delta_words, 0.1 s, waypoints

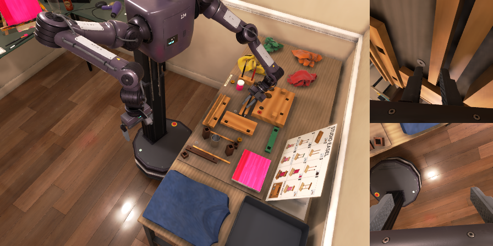R -162 852 611, 0 100 0, -70 0 -72, 110. L 422 1172 1050, -61 72 -34, 78 47 -41, 24. Base. Camera 2000, 3 80 61, 100 -3 0

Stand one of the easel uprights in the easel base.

R right 1 away 1 tipaway 0 L right 3 down 1 near 2 tipaway 0 open 1
